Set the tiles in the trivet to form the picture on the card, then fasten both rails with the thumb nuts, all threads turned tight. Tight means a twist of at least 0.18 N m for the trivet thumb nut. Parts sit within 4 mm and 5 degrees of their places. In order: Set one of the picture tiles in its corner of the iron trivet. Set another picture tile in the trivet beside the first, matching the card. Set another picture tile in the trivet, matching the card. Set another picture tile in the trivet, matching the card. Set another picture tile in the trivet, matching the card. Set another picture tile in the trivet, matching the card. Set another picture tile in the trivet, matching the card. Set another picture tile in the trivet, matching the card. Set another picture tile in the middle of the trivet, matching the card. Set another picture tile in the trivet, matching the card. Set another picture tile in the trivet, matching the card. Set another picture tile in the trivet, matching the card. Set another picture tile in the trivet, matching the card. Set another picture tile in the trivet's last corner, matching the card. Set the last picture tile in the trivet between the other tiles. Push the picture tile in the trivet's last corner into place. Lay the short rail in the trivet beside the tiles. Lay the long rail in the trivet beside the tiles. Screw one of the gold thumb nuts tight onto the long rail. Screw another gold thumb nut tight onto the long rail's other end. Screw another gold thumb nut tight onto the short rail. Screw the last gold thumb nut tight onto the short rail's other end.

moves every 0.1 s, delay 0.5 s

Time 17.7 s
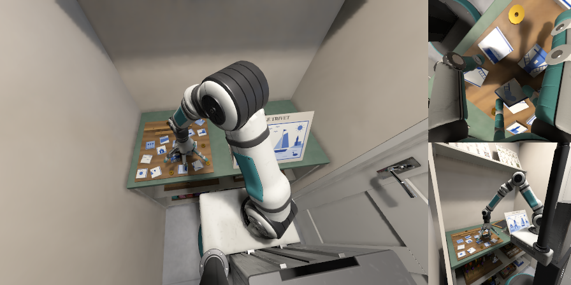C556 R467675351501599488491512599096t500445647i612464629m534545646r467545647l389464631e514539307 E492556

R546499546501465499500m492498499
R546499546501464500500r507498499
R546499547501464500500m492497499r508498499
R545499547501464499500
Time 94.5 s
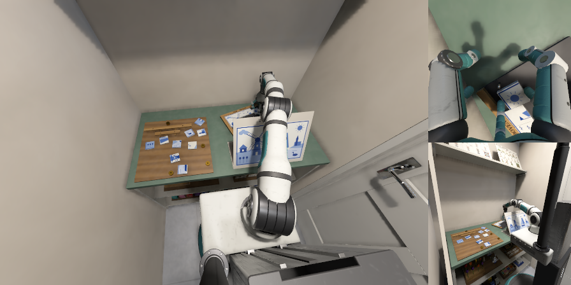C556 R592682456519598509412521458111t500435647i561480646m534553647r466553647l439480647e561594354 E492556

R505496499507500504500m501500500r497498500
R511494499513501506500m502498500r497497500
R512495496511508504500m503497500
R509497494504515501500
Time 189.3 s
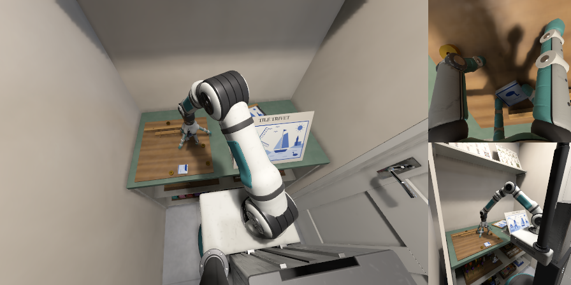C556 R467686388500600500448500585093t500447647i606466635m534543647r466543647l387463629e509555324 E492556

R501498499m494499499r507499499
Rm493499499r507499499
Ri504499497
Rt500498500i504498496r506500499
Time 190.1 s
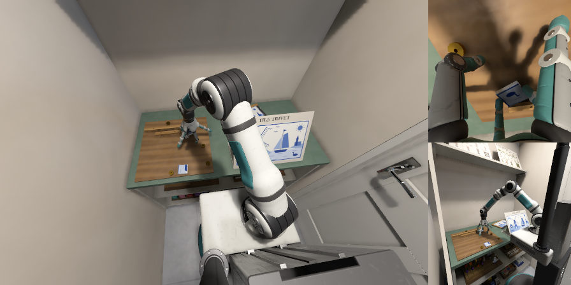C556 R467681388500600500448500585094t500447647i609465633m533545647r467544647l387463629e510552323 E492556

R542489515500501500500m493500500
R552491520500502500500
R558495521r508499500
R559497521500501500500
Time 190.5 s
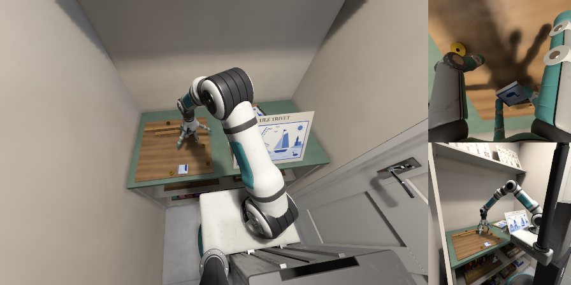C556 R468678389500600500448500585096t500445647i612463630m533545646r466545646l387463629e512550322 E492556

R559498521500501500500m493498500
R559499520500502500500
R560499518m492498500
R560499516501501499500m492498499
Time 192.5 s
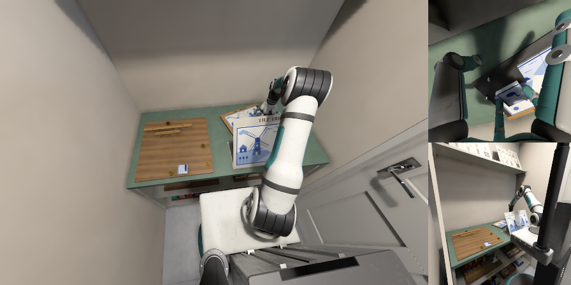C556 R591675418499600499456500590095t500445647i613463629m533545647r467545647l387463629e567560336 E492556

hold
hold
Rr510498499
hold
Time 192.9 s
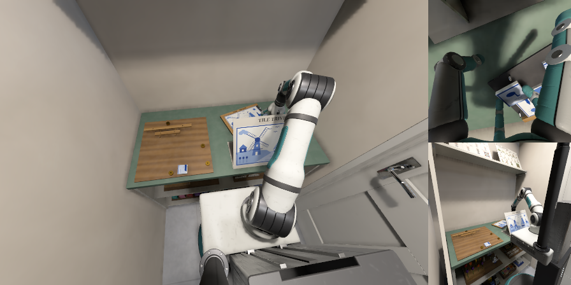C556 R599679418499600500457500590095t500445647i613463629m533545647r467545647l387463629e569563337 E492556

hold
R499499499
Rm489498499
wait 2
R499504499500501500500
R499509499
R499511499
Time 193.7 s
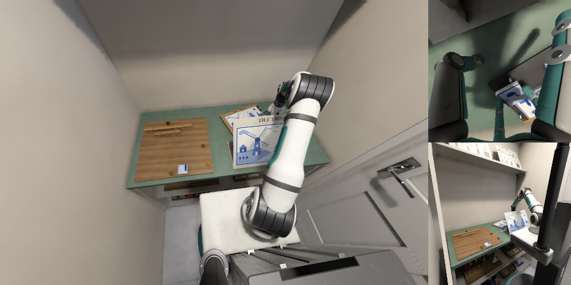C556 R598680418500600500457500590095t500445647i613463629m533545647r467545647l387463629e569563337 E492556

R499509499m489497499
R500507499
R500503499t500498500m490499499r509499499
R501503496t500495500m492502500r507503500
R502502494t500491500m495506500r504507500
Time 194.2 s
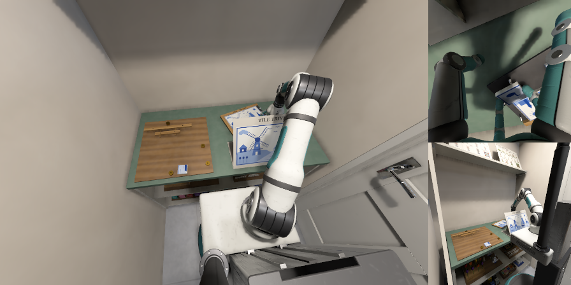C556 R598682419500600500458500591096t500445647i613463629m533545647r467545647l387463629e569564338 E492556

R502501493t500492500m496508500r502509500
R502500494m497507500r501508500
R502497496m498505500r501506500
R501494498r501504500
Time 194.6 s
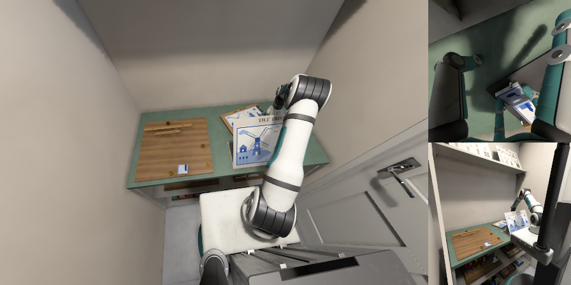C556 R598684419500600501457499590096t500444647i613463629m533545646r467545646l387463629e570565339 E492556

Rm499502500r501502500
hold
Rr501500500
Rm500501500r501499500
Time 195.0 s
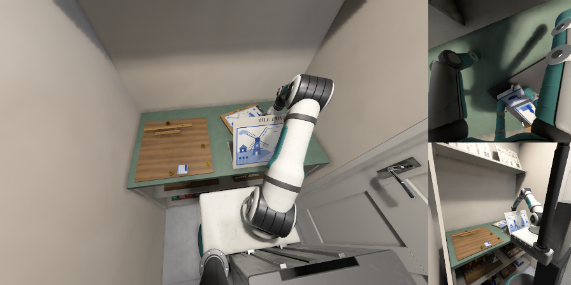C556 R599684417500600500457500590112t500435647i613463629m533554647r465554646l387463629e570564338 E492556

Rm500500499
R500497499m501499500r500498501
R500494499
R500491499m503497500r498497500
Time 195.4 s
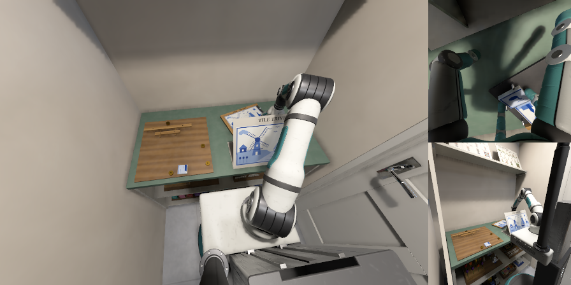C556 R599683416500600500457500590116t500435647i613463629m534556647r465557646l387463629e570563337 E492556

R499489499m503497500r497497500
R494485500m503498500
R485483501
R467485502500501500500
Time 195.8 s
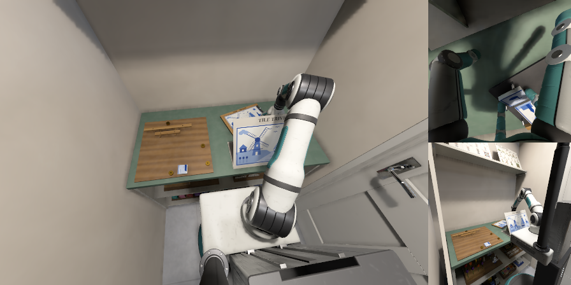C556 R599683416500600500457500590115t500435647i613463629m535556646r465556647l387463629e570563337 E492556

R449489504499502500500
R438493506499503499500
R434497505499503499500
R434499500499503500500
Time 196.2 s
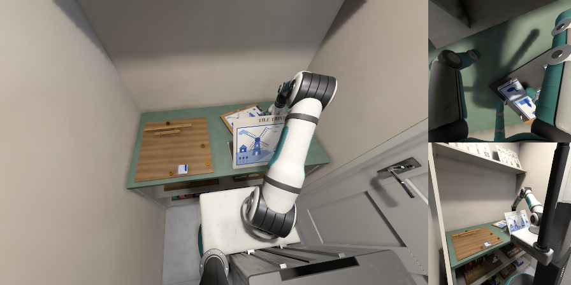C556 R597677417500600500458500591114t500435647i613463629m538553646r462553647l387463629e568560335 E492556

R434499494499503500500
R436499486499504500500
R437499478499504500500
R441499471499504501500
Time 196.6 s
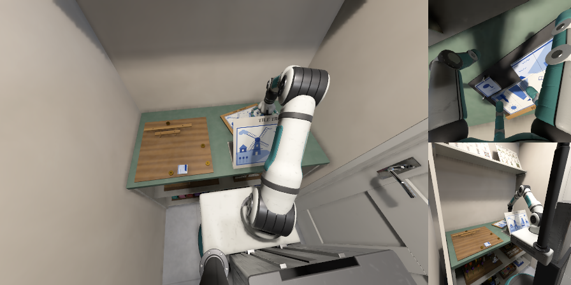C556 R575674419501600499461501592114t500435647i613463629m538553646r462553647l387463629e556556335 E492556

R444499465499504501500
R447499460498504500500
R449499457498504500500
R451499455498504501500
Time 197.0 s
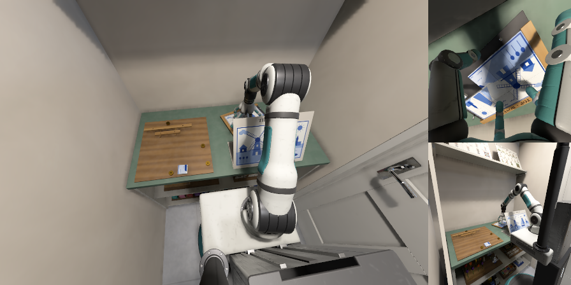C556 R546674415502600497466503594114t500435647i613463629m538553646r462553647l387463629e543552332 E492556

R453499454498504501500
R454499453498505500500
R454499453498505500500
R454499452498504501500
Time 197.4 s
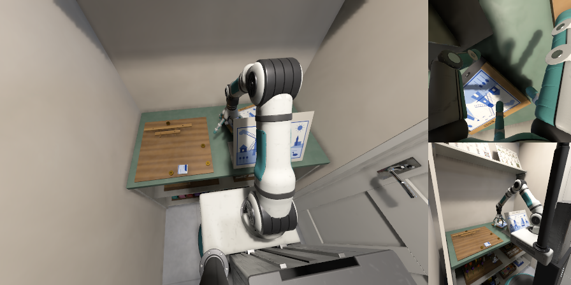C556 R522674399502600495472505596114t500435647i613463629m538553646r462553647l387463629e534545324 E492556

R455499451498504501500
R456499450498504501500
R457499449498504501500
R460499447498503500500
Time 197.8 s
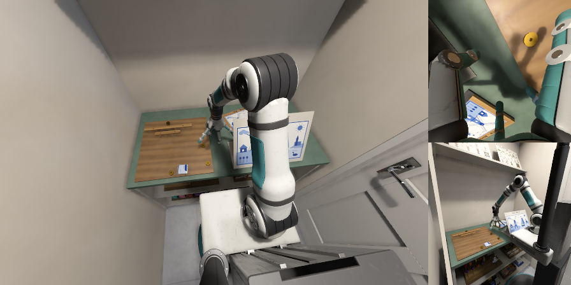C556 R501674379503600493479507597114t500435647i613463629m538553646r462553647l387463629e526540314 E492556

R462499446498503500500
R465500445498503501500
R469502446498503501500
R476505455
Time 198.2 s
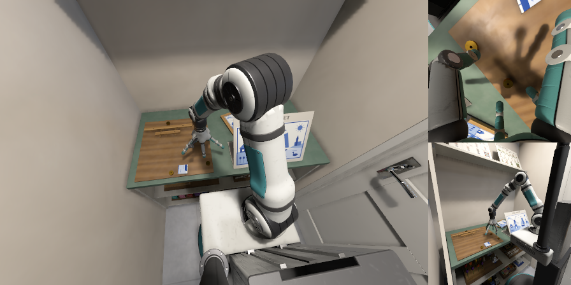C556 R481674357502600491485509598114t500435647i613463629m538553646r462553647l387463629e519537304 E492556

R483508468499501501500
R491510483499501501500
R497509494
R500505499
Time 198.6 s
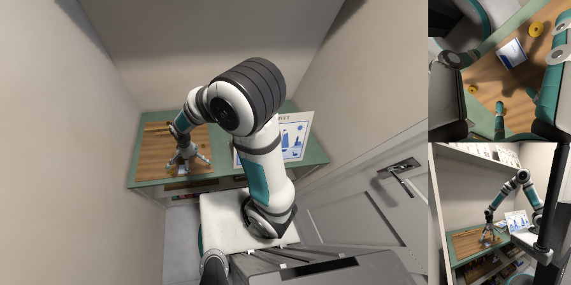C556 R465674334502599489490511599114t500435647i613463629m538553646r462553647l387463629e514535295 E492556

hold
hold
hold
hold
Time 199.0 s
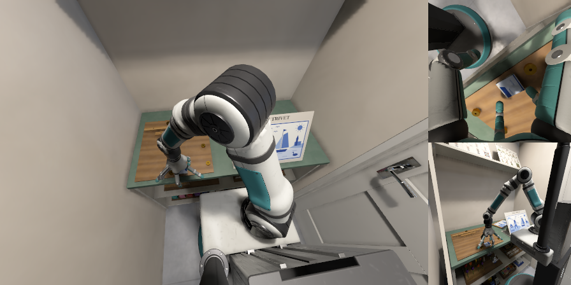C556 R458678322502599489492512599114t500435647i613463629m538553646r462553647l387463629e510536294 E492556

R502500500
hold
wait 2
R502504499
R503509499
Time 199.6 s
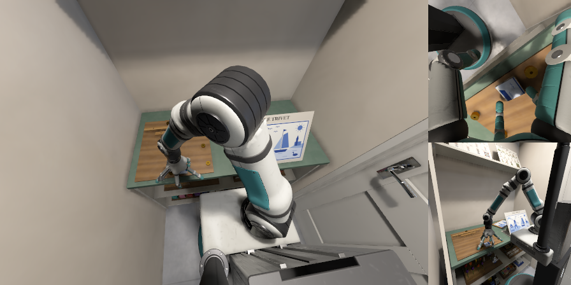C556 R458679322501599488491512599114t500435647i613463629m538553646r462553647l387463629e510536294 E492556

R502510500
R501508500t500501500m499498500r501499500
R501506499t500505500m497495500r503496500
R501503499t500508500m495493500r505494500
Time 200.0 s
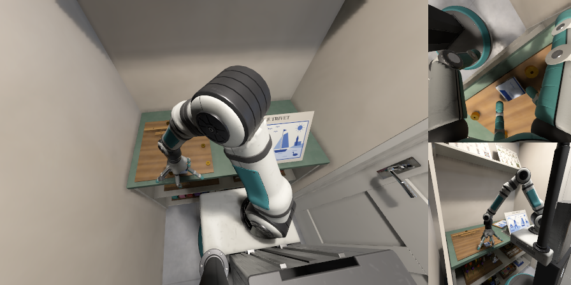C556 R459680322501599488491512599114t500435647i613463629m538553646r462553647l387463629e509537294 E492556

R501502500t500510500m497496500r506492500
Rm497496500r503496500
R501501500t500502500m499500500r503496500
R500502501m499499500r501500500
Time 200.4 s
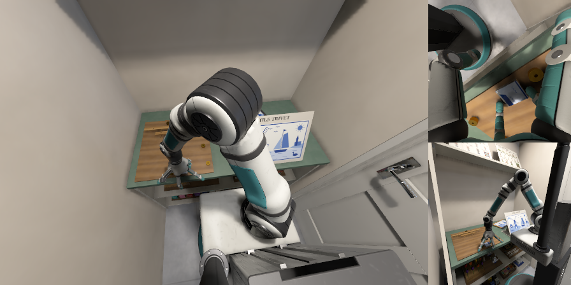C556 R459684322501599488491512599112t500436647i613463629m537551646r463552647l387463629e507538296 E492556

Rt500503499i498501502m497497500r503497500l501500501
R501502501t500509499i494502505m495494500r506494500l504501503
Rt500514498m492491499r509491499l507502506
R501501500t500510498i494502505l506502505
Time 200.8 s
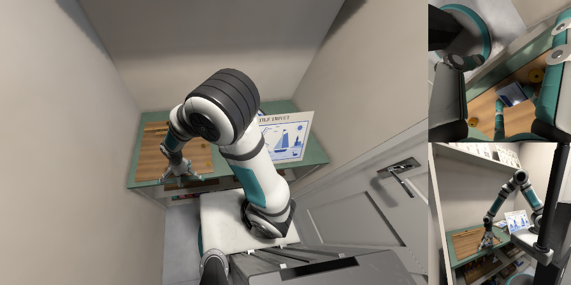C556 R459684322501599489491511599098t500446647i613463629m535547646r465547647l387463629e507539296 E492556

R501498499t500493500i504498496m498501500r504500500l496499496
R502494499t500489502m498504501
R502488500r504503501
R501484500m496503500r504502500l497499498
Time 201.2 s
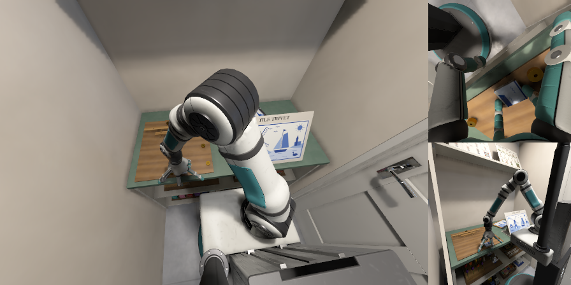C556 R459685323501599489492511599088t500453646i608465633m533542646r466543646l391464633e506539297 E492556

R501488499r505501500
Ri501500500m495500500
Rr505500500
Rm494498500r506499500
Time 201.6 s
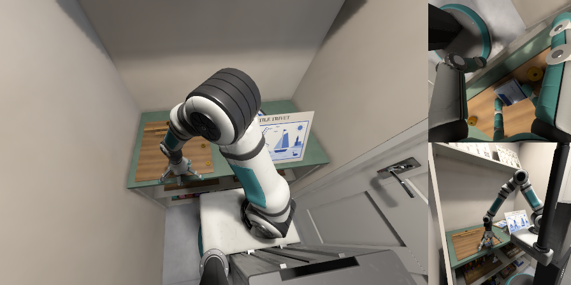C556 R459682323501599488491512599093t500447647i611463630m534544647r466543647l388464630e508538296 E492556

hold
Rm493498499r506499499
R501498500t500498500m494499499r505500499
R502493502
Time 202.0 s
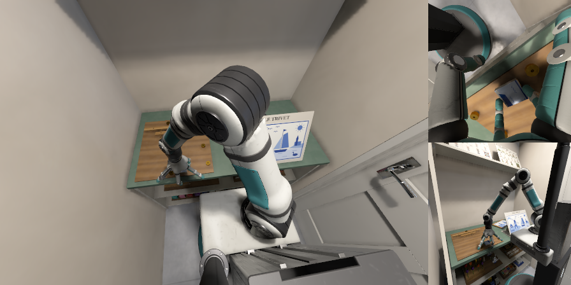C556 R459680323501599488491512599095t500446647i613463628m534546647r467545647l387463629e509537295 E492556

R506487506m494500499r506500499
R515487518
R525490531
R533493542500498500500
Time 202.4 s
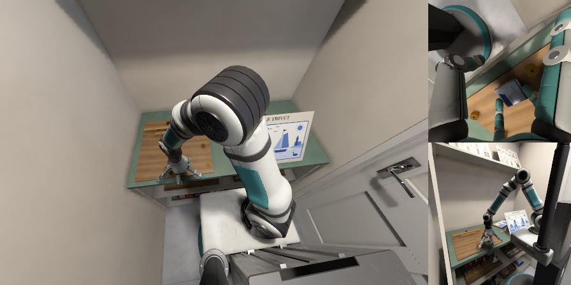C556 R459679323501599488491512599095t500446647i613463629m533545647r467545647l387463629e510537295 E492556

R538495549500494500500m493499500
R541497552500489500500r507498500
R541499552500484500500
R541499552501481499500
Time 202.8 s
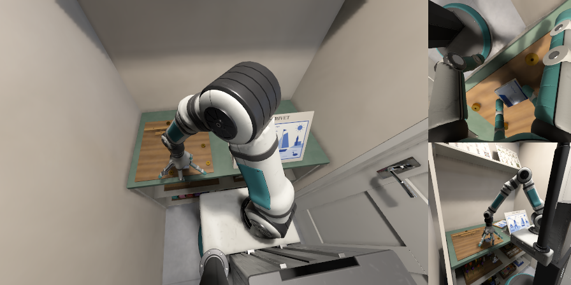C556 R465675331501599488491512599097t500444647i613463629m534545646r467546646l387463629e515535296 E492556

R541500552501479499500
R540499552501477500500
R540499552501476500500m492498499
R541499552501474499500r507498499
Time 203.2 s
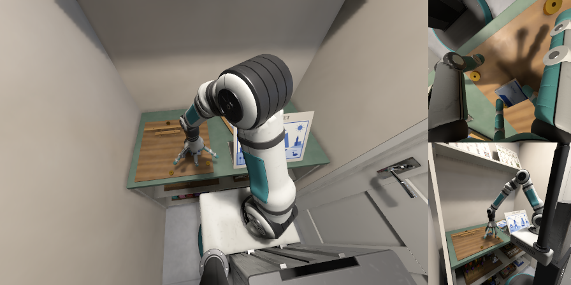C556 R481674353502599487476513596097t500444647i613463629m533546647r467546647l387463629e520536305 E492556

R541500552501473499500
R542500551501473500500m492498499r508498499
R543499550501473500500
R546499547502472499500
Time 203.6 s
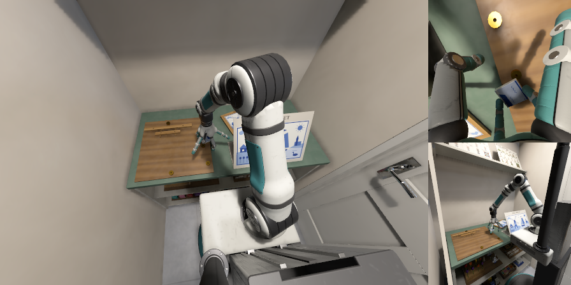C556 R499674376506599489446513583096t500444647i613463629m533546647r467545647l387463629e525541316 E492556

R549499543502472499500
R553499538501473500500
R557499534501473500500
R561500527501474500500
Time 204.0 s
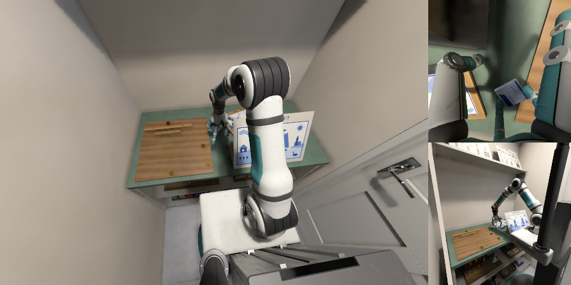C556 R517674399509599492417512555096t500444647i613463629m533545646r467545647l387463629e531548326 E492556

R563500520501475500500
R565499514501476499500m491498499
R565499508501477499500r509498499
R565500505501479500500
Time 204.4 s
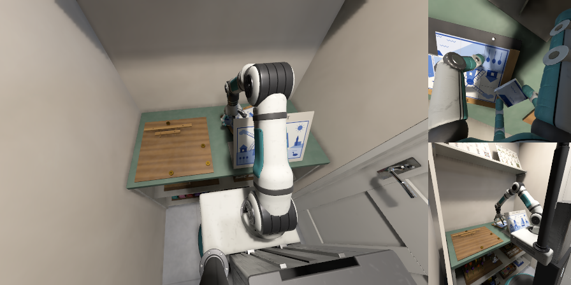C556 R539674416511599497402512517096t500444647i613463629m533545646r467545647l387463629e540554334 E492556

R562502504501482500500
R551504503501486499500
R536505502500491499500
R520506501500494500500
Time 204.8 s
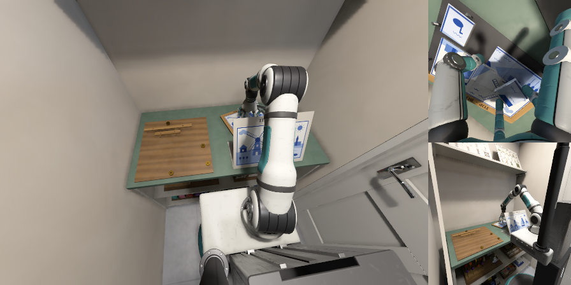C556 R567674423512599502403512481096t500444647i613463629m533545646r467545646l387463629e552557336 E492556

R508507500
R502504499501499499500
hold
Rm491498500r510498500
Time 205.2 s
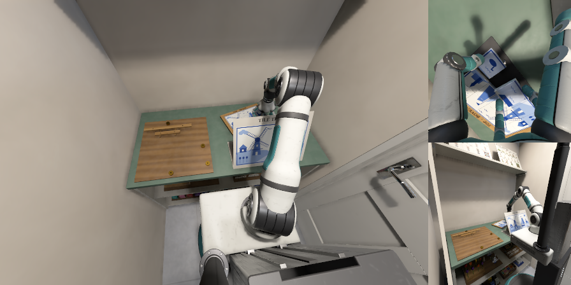C556 R589676425511599504409512460096t500444647i613463629m533545646r467545646l387463629e562561338 E492556

hold
hold
Rm490498499
Rr510498499
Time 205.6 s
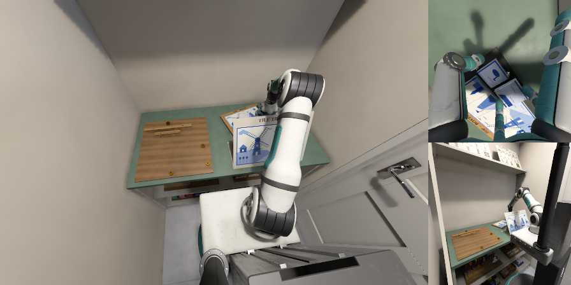C556 R592678425511599505410512457096t500444647i613463629m533545646r467545646l387463629e563562338 E492556

R499499498
hold
hold
hold
R499504500500499500500r510498498
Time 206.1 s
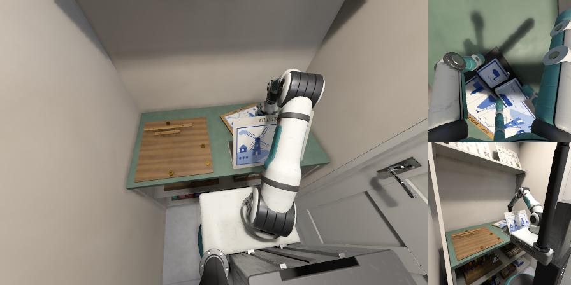C556 R592678425511599505410512458096t500444647i613463629m533545647r467545647l387463629e563562338 E492556

R498510501500498500500
R499511500m490497498
R500508500
R500505499
R500503499t500498500m491499499r509500499
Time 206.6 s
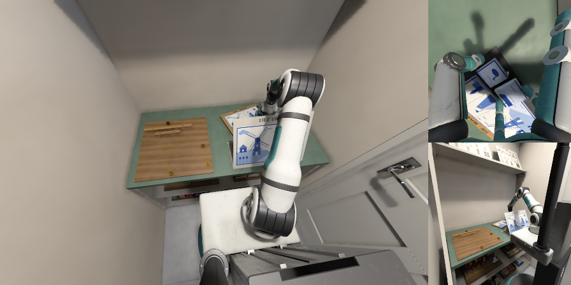C556 R591678425511599505410512457096t500444647i613463629m533545647r467545647l387463629e563562338 E492556

Rt500495500m493503500r507503500
Rt500492500m496507500r504507500
Rt500492500m497509500r503508500
Rm498508500r502507500
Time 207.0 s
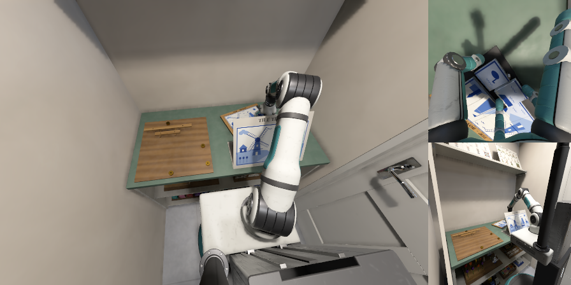C556 R591683426511599505411512456095t500444647i613463629m533544646r467545646l387463629e563564340 E492556

Rm499506500r501506500
R499499498m500505500r500505500
Rm500504500
Rm500503500r500502500
